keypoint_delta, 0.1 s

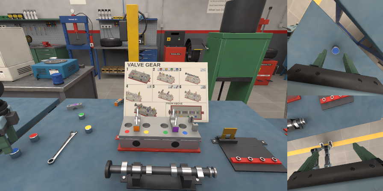R 329 230 136, 0 100 0, 100 0 -3, 110. L -460 360 356, -1 100 -2, -46 1 89, 52. Base. Head 0 26. Camera 1269, 0 44 90, 100 0 0

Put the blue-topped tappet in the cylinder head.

R500500500 L499505500501499500501499500 B500500500
